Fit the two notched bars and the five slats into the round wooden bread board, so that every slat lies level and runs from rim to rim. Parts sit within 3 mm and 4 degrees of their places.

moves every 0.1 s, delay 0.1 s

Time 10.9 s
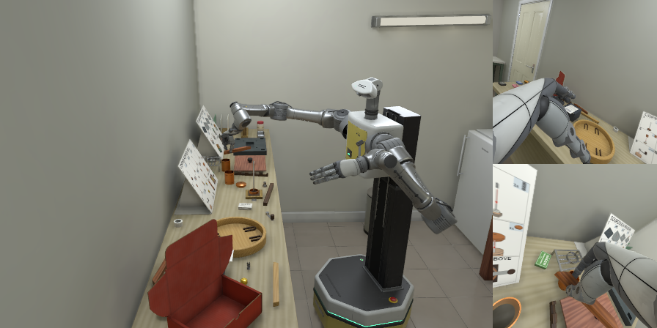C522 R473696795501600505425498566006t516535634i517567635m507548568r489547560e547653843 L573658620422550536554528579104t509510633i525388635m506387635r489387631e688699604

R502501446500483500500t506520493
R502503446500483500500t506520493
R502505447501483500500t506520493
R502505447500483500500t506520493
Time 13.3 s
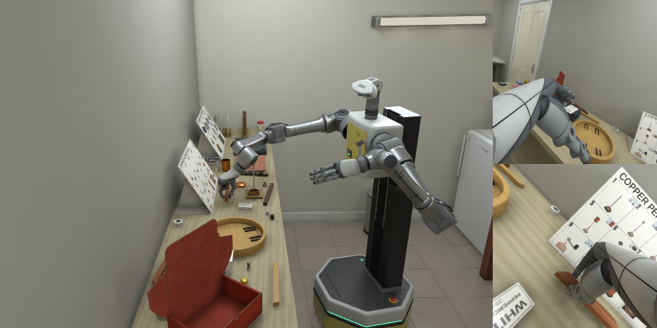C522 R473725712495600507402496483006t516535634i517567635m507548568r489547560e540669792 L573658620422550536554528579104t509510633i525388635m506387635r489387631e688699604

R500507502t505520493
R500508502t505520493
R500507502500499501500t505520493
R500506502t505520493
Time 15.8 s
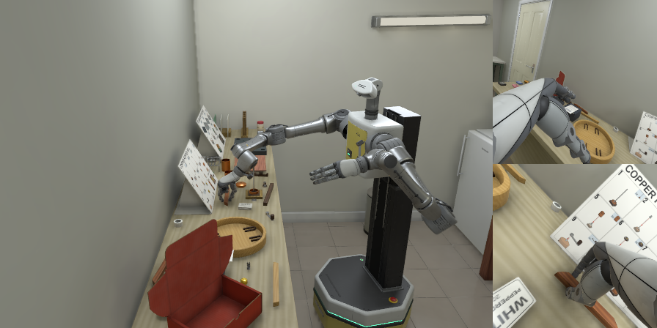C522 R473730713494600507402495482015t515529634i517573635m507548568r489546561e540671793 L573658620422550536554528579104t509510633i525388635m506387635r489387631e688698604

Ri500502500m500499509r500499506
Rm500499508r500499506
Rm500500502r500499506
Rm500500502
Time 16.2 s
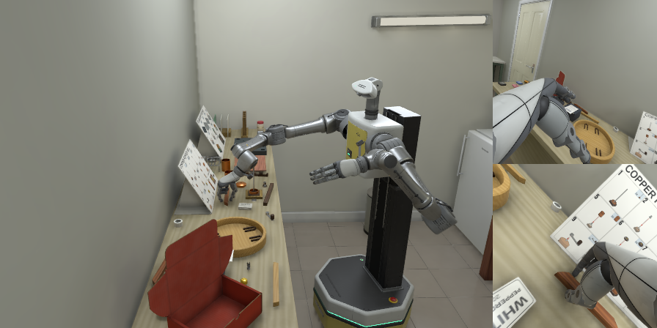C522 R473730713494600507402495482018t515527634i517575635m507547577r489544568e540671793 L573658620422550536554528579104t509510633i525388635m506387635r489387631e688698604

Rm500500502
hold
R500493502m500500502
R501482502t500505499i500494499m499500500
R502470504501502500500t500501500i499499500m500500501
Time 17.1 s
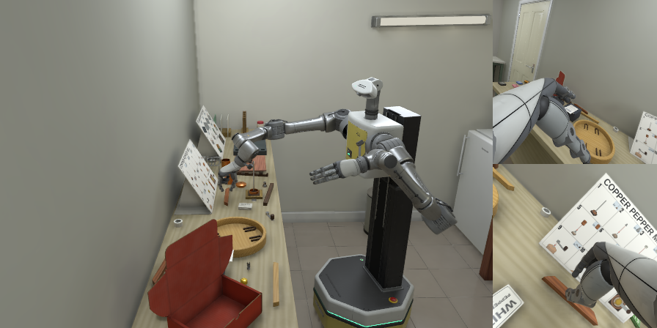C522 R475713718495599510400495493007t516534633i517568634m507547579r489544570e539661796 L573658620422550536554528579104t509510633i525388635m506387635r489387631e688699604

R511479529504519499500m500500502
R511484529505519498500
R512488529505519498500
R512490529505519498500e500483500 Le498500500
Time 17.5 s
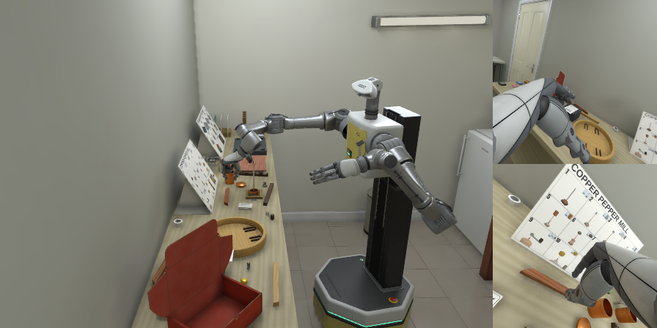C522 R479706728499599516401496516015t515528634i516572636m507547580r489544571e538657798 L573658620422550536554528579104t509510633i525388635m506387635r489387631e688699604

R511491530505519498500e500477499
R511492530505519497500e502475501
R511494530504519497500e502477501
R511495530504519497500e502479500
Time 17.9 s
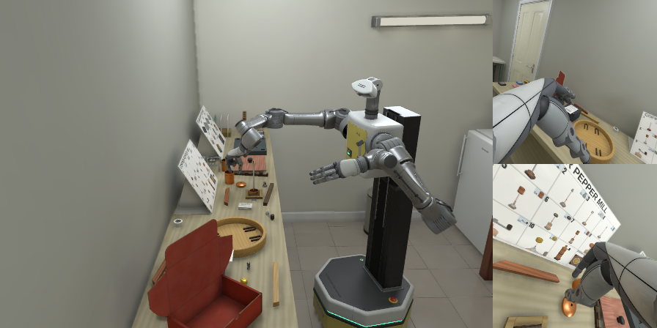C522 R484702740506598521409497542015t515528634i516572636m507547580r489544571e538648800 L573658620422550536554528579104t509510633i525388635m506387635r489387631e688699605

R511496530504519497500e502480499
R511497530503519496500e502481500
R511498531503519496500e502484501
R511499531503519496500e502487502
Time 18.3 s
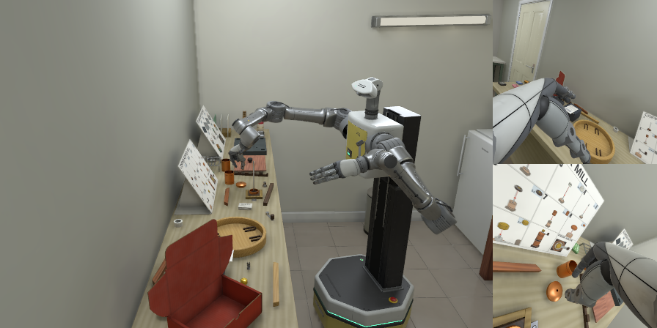C522 R490701754518596522426498567015t515528634i516572636m507547580r489544571e540638802 L573658620422550536554528579104t509510633i525388635m506387635r489387631e688699604

R510500531503519496500e503488504
R510502531502519496500e502489503
R511503531502519496500e502490504
R511503531502519495500e502492505
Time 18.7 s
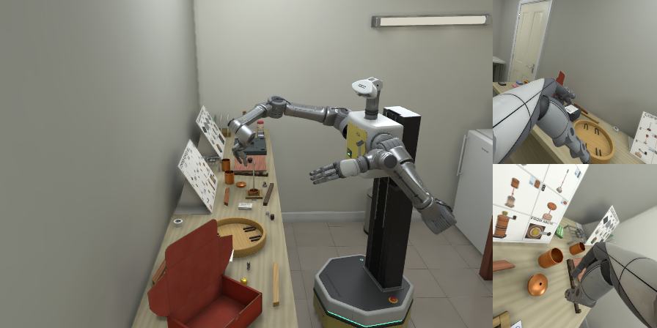C522 R495701766528594519447498585015t515528634i516572636m507547580r489544571e541632806 L573658620422550536554528579104t509510633i525388635m506387635r489387631e688699604

R511504531502519495500e502493506
R511506532501519496500e501495508
R511507531501518496500e501497509
R511510531501518495500e501499509
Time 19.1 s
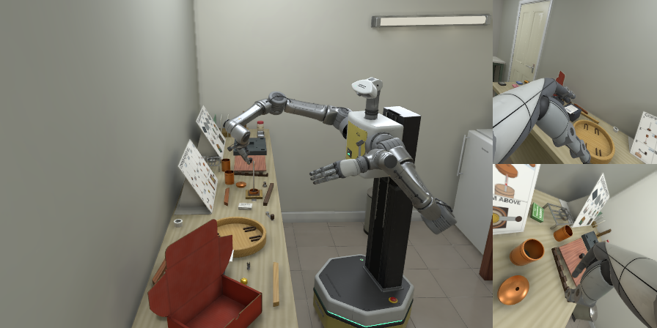C522 R500703778538592512472499596015t515528634i516572636m507547580r489544571e542629810 L573658620422550536554528579104t509510633i525388635m506387635r489387631e688699604

R511511531500519495500e501499510
R511514531500519496500e500504513
R511517531500518496500e499512518
R510522528500516496500e498519518
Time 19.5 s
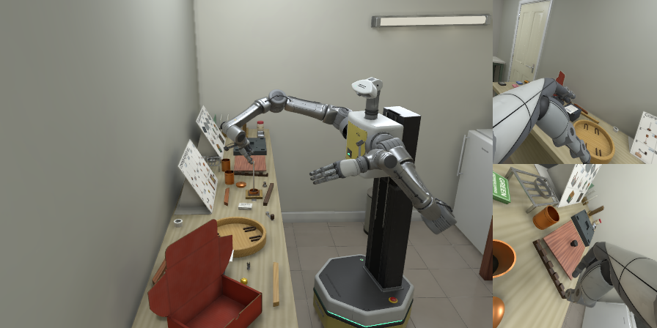C522 R505709790546589501499500600015t515528634i516572636m507547580r489544571e542630817 L573658620422550536554528579104t509510633i525388635m506387635r489387631e688699604

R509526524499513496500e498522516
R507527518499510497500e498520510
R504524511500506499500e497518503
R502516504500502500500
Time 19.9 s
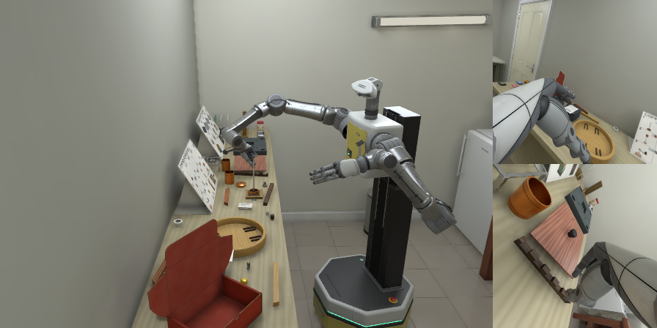C522 R508720799549587491517500598015t515528634i516572636m507547580r489544571e542638823 L572658621422550536554528579104t509510633i525388635m506387635r489387631e688699604

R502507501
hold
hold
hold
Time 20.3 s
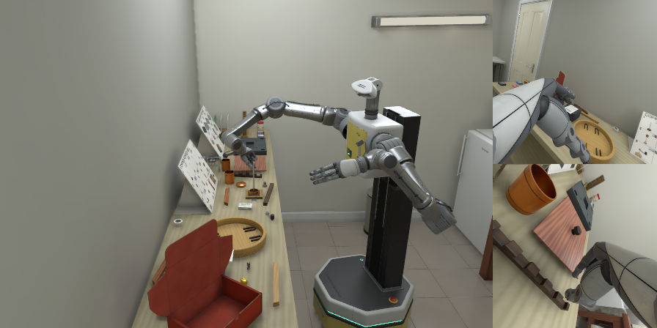C522 R508723799549587491518500598015t515528634i516572636m507547580r489544571e541639823 L573658620422550536554528579104t509510633i525388635m506387635r489387631e688699604

R501498502
R501490501
R499483500
R490484495
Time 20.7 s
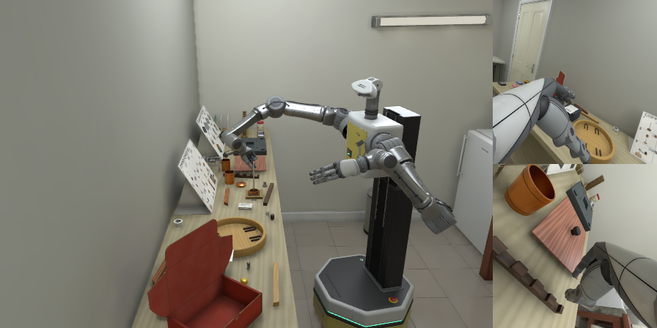C522 R508721799549587491518500598015t515528634i516572636m507547580r489544571e542638823 L572658620422550536554528579104t509510633i525388635m506387635r489387631e688699604

R480491490
R476501487
R478509488
R485514492
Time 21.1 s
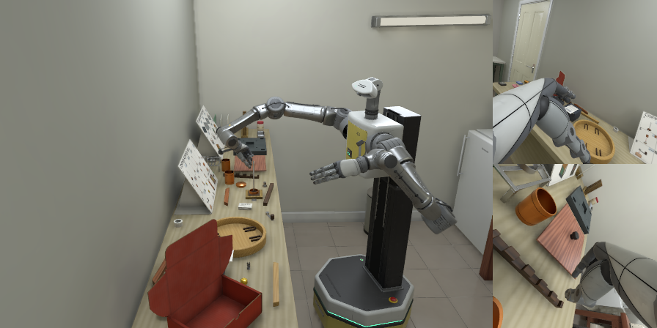C522 R501717795549586491518500598015t515528634i516572636m507547580r489544571e540640815 L573658620422550536554528579104t509510633i525388635m506387635r489387631e688699604

R493515497
R498509500
hold
hold
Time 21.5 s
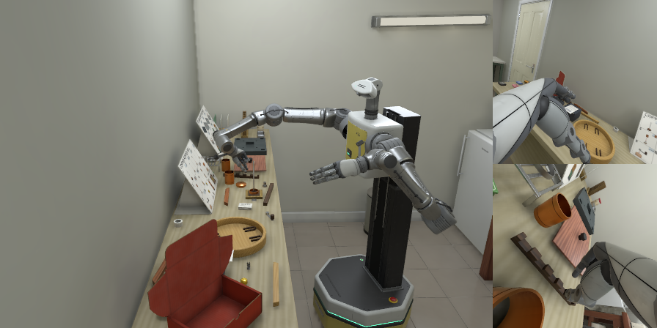C522 R496723793549586491518500598015t515528634i516572636m507547580r489544571e539647809 L573658620422550536554528579104t509510633i525388635m506387635r489387631e688699604

hold
R498505499
R496511497
R498515498
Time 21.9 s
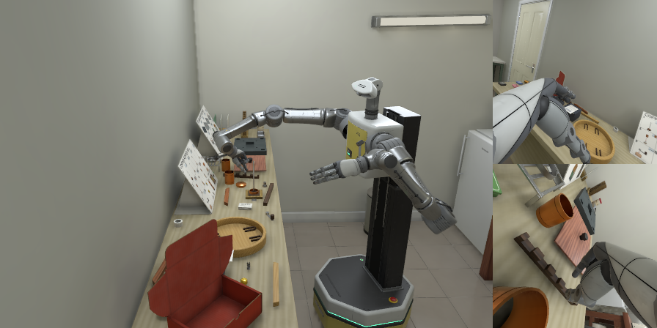C522 R495725792549587491518500598015t515528634i516572636m507547580r489544571e538650807 L573658620422550536554528579104t509510633i525388635m506387635r489387631e688699604

R500514500
R501512502
R501508501
R502504501
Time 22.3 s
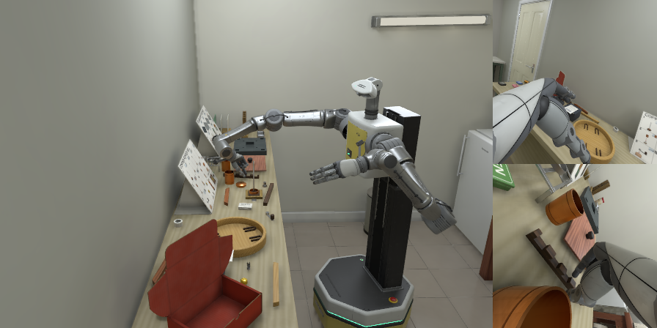C522 R495730792549587491518500598015t515528634i516572636m507547580r489544571e538654805 L573658620422550536554528579104t509510633i525388635m506387635r489387631e688699604

hold
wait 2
Rt501505500i501494500
Rt502508500i501493500
Rt501506500i501493500
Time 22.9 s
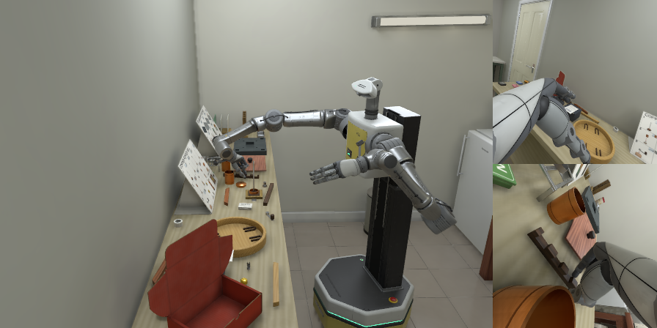C522 R495731792549587491518500598014t515529635i516571636m507547580r489544571e538654805 L573658620422550536554528579104t509510633i525388635m506387635r489387631e688699604

Rt501505500i501493500
Rt501505500
Rt500501500i500497499
Rt501506498i501492497m500500498r500500499
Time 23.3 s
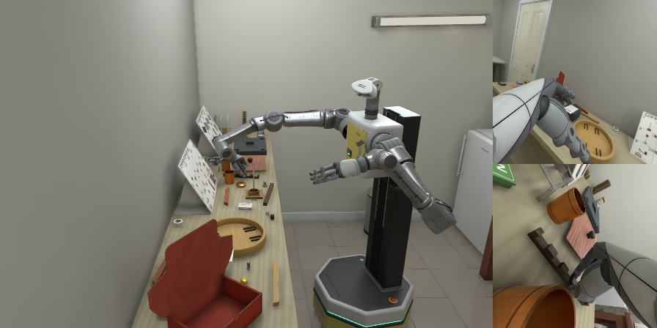C522 R495731792549587491518500598003t516536635i517564637m507547580r489544571e538654805 L573658620422550536554528579104t509510633i525388635m506387635r489387631e688699604

Rt501511496i502488495m500500496r500500497
R501497501t501513495i502487495
R501492501t501514495i502487495m500500496r500500497
R501486501t501514495m500500497r500500497
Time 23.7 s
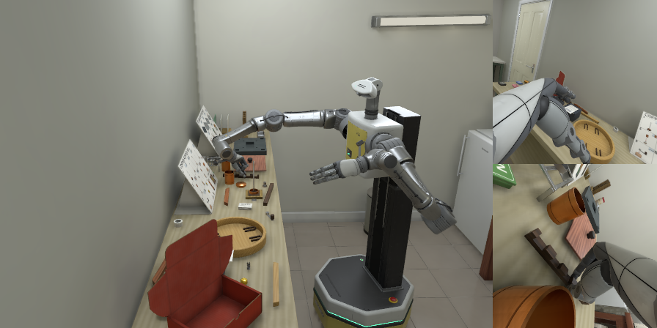C522 R495730792549587491518500598001t516536634i518561635m507547577r489544569e538653805 L573658620422550536554528579104t509510633i525388635m506387635r489387631e688699604

R501483501t501514496m500500497r500500497
R501486501t501514496m500500497r500500497
Rt501514496m500500497r500501497
Rt501514496m500500497r500501497
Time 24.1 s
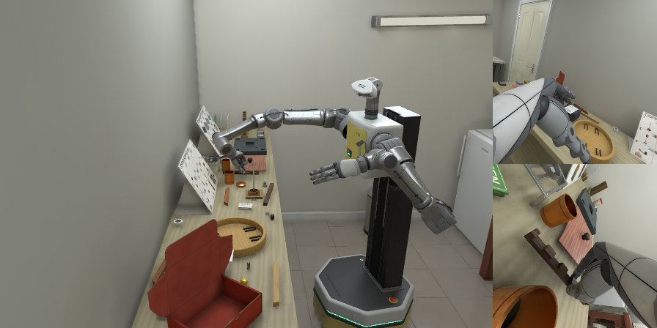C522 R495725792549587491518500598001t516537634i517562635m507547573r489544565e538650806 L573658620422550536554528579104t509510633i525388635m506387635r489387631e688699604

R501499502t501514496m500500497r500501497
Rt501514495m500500497r500501497
R502493501t501514495m500501497
R503484501t501514495r500501499
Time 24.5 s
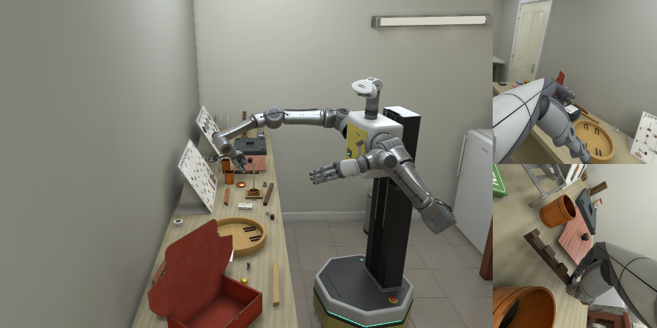C522 R495724792549587491518500598001t516537634i517562635m507547570r489545562e538650806 L572658620422550536554528579104t509510633i525388635m506387635r489387631e688699604

R506473501499498500500t501514496m500501499r500501499
R511464501499496500500t501514496
R516458500498495500500t501514496
R521455500497493500500t501514495
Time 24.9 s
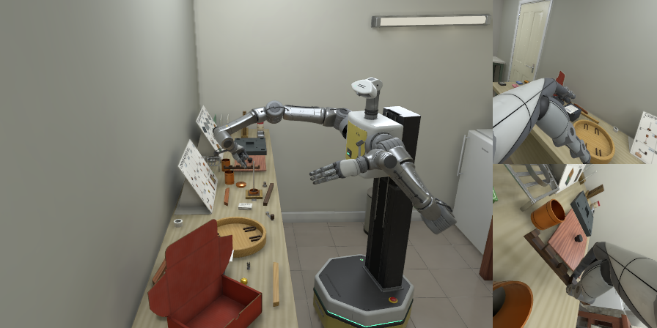C522 R497715792549587492515501599002t516537634i517562635m507548568r489546560e539641810 L572658620422550536554528579104t509510633i525388635m506387635r489387631e688699605

R525455500497491500500t501514495e513454516
R528456500497489500500t501514495e516451513
R531457500496488499500t501514496e518456515
R532458499496488499500t501514496
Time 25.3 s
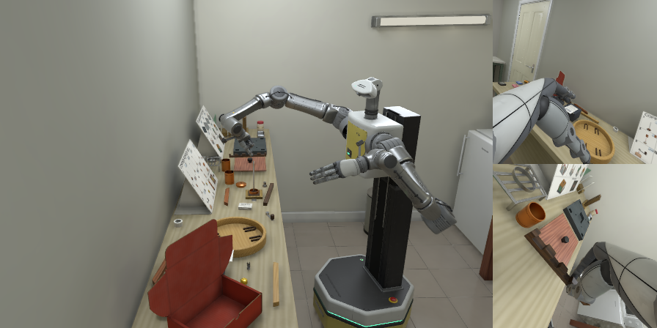C522 R508694791549587496500505600002t516537634i517562635m507548568r489547560e547617821 L573658620422550536554528579104t509510633i525388635m506387635r489387631e688699605

R532460500496488498500t501514496e520465515
R533462500496488498500t501514496e522464511
R531466500496488498500t501514495e520470511
R528471499497489498500t501514495
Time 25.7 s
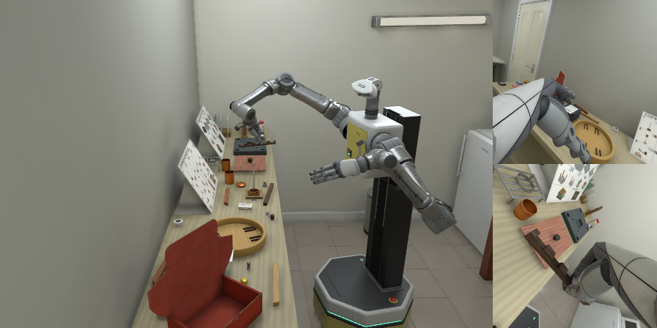C522 R520679791550586499484511598002t516537634i517562635m507548568r489547560e555605826 L572658620422550536554528579104t509510633i525388635m506387635r489387631e688699604

R523477500498491499500t501514495
R518483500498493499500t501513496
R512488501498496499500t501513496
R506494501t501514496
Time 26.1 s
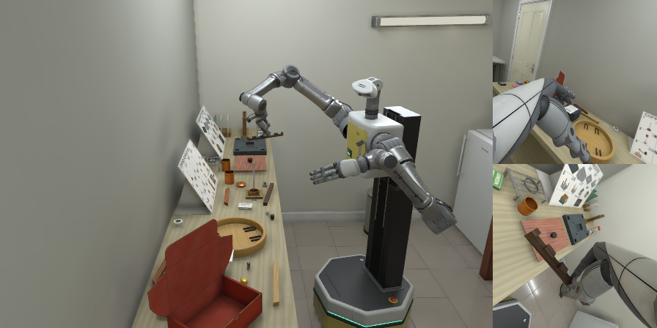C522 R531669790551586503470515594002t516537634i517562635m507548568r489547560e562597832 L573658620422550536554528579104t509510633i525388635m506387635r489387631e688699605

R502498501500500499500t501514496
Rt501514496
Rt501514495
Rt501514495
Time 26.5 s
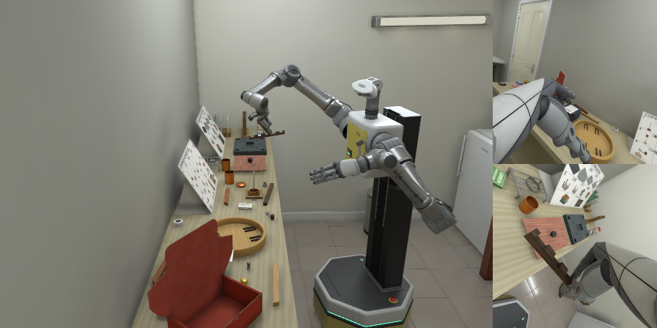C522 R531668790552585503470515594002t516537634i517562635m507548568r489547560e562597832 L572658620422550536554528579104t509510633i525388635m506387635r489387631e688699604

Rt501514495
R502500502t501514496
Rt501514496
Rt501514496
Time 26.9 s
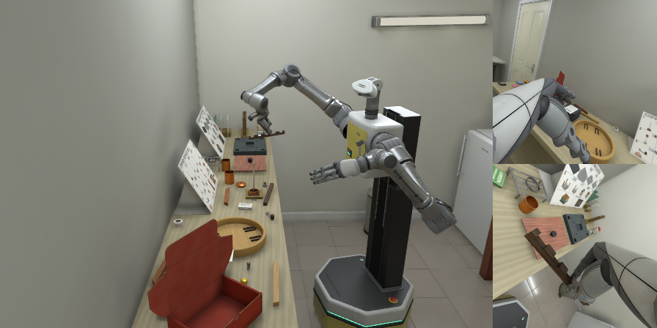C522 R532668790552585503470515594002t516537634i517562635m507548568r489547560e562597832 L573658620422550536554528579104t509510633i525388635m506387635r489387631e688699605

Rt501514495
Rt501514495
Rt501514495
Rt501514496 B502503500
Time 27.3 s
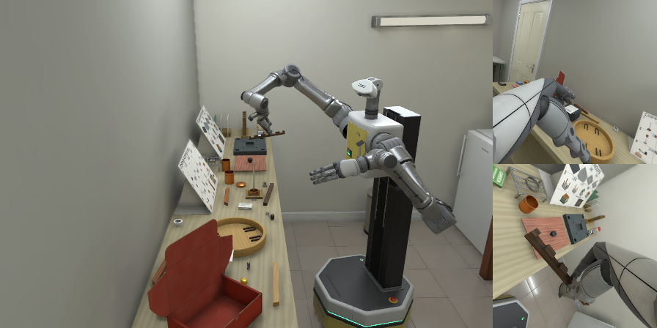C522 R532668790552585503470515594002t516537634i517562635m507548568r489547560e562597832 L573658620422550536554528579104t509510633i525388635m506387635r489387631e688699605

Rt501514496 B505509500
Rt501514496 B508516500
Rt501514495 B511522500
Rt501514495 B514528500
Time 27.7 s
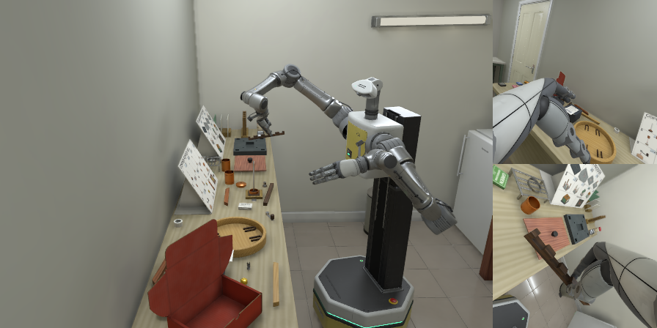C522 R530668786552585502470515594002t516537634i517562635m507548568r489547560e560597825 L571658616422551536554528579104t509510633i525388635m506387635r489387631e686699598

Rt501514495 B517534500
Rt500514496 B520539500
Rt500514496 B523544500
Rt500514496 B526549501
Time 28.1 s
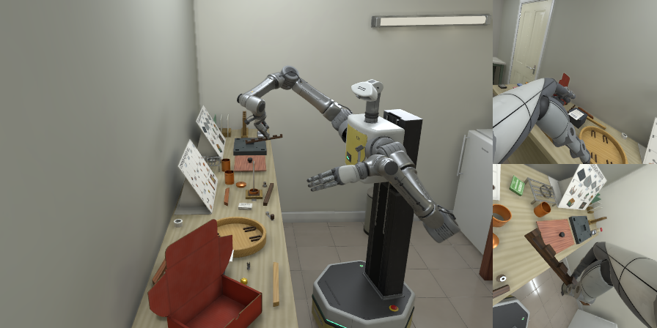C522 R526668769552585503470515594002t516537634i517562635m507548568r489547560e555597808 L567658600422550536554528579104t509510633i525388635m506387635r489387631e681699581

Rt501514495 B528553501
Rt501514495 B529557500
Rt500514495 B530560500
Rt500514496 B532563500
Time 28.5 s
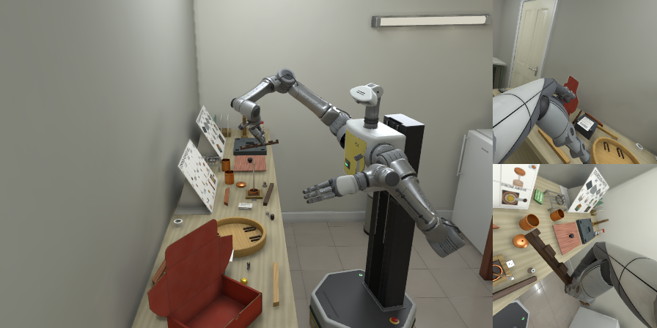C522 R518668744552585503470515594002t516537634i517562635m507548568r489547560e548597782 L559658574422551536554528579104t509510633i525388635m506387635r489387631e674699555

Rt500514496 B533564500
Rt500514496 B534565500
Rt500514495 B534565501
Rt500514495 B534566501
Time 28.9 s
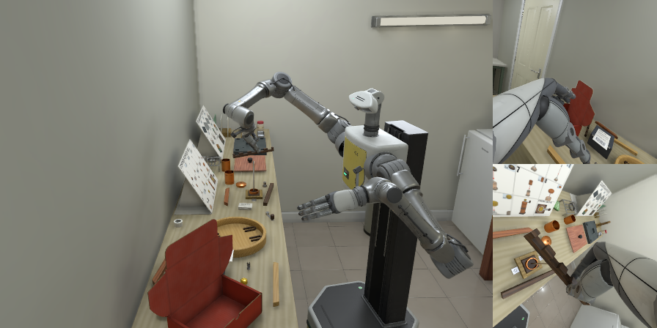C522 R511668718552585503470515594002t516537634i517562635m507548568r489547560e541597760 L552658548422550536554528579104t509510633i525388635m506387635r489387631e668699532

Rt500514495 B533565500
Rt500514495 B533564500
Rt500514496 B532561500
Rt500514496 B530558501
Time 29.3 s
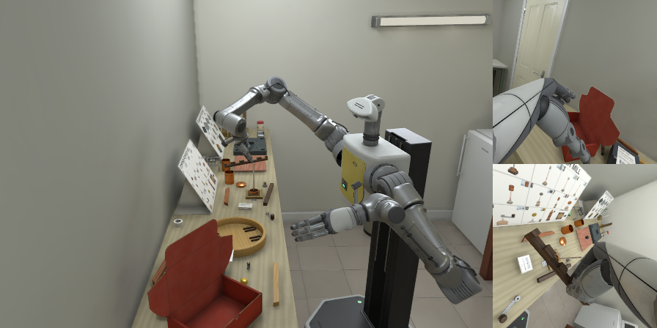C522 R502668684552585503470515594002t516537634i517562635m507548568r489547560e531597722 L543658514421550536554528579104t509510633i525388635m506387635r489387631e658699496

Rt500514496 B529556501
Rt500514495 B527552500
Rt500514495 B525548500
Rt500514495 B522543500
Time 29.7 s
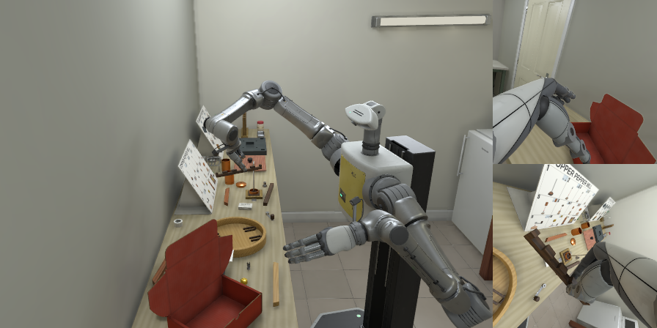C522 R495668658552585503470515594002t516537634i517562635m507548568r489547560e524597698 L536658489421550536554528579104t509510633i525388635m506387635r489387631e651699471

Rt500514496 B519537500
Rt500514496 B516531500
Rt500514496 B513526500
Rt500514495 B510520500
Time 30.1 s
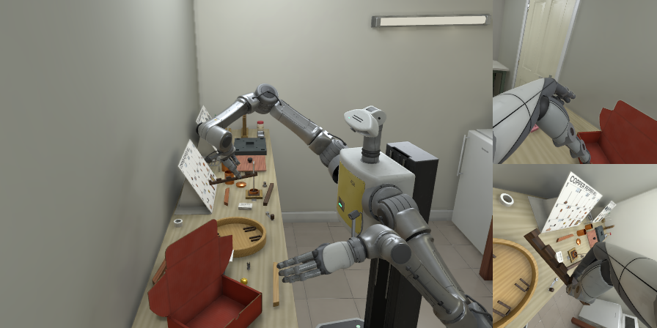C522 R490668642552585503470515594002t516537634i517562635m507548568r489547560e520597683 L532658473421550536554528579104t509510633i525388635m506387635r489387631e647699456

Rt500514495 B507514500
Rt500514495 B504507500
Rt500514495
R501500503t500514496
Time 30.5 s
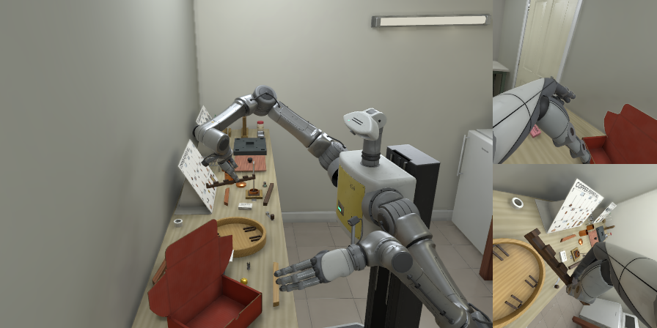C522 R489668636552585503470515594002t516537634i517562635m507548568r489547560e519597679 L530658467421550536554528579104t509510633i525388635m506387635r489387631e646699452

Rt500514496
Rt500514496
Rt500514495
Rt500514495
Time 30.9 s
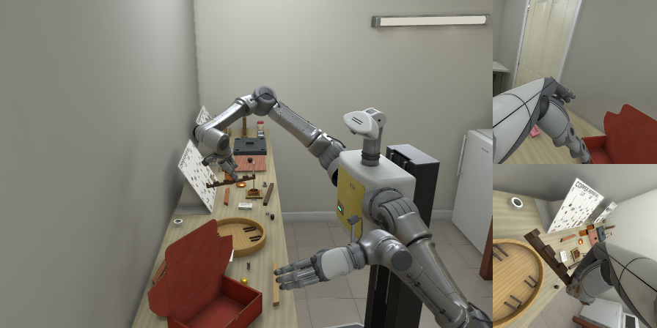C522 R489668637552585503470515594002t516537634i517562635m507548568r489547560e519597679 L530658468421550536554528579104t509510633i525388635m506387635r489387631e646699452

Rt500514495
Rt500514496
Rt500514496
Rt500514496
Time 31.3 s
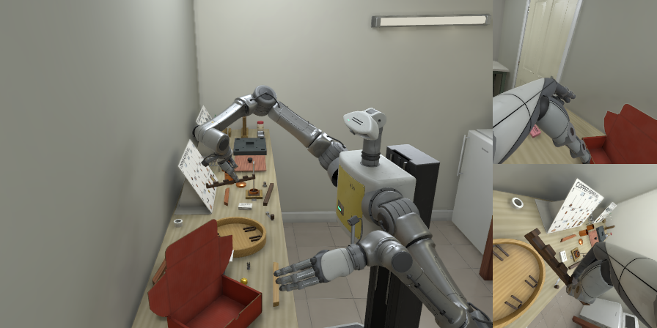C522 R489668637552585503470515594002t516537634i517562635m507548568r489547560e519597679 L530658467421550536554528579104t509510633i525388635m506387635r489387631e646699452

R501502501t500514495
R501511502t500514495
R500523502t500514495
R500535502t500514495
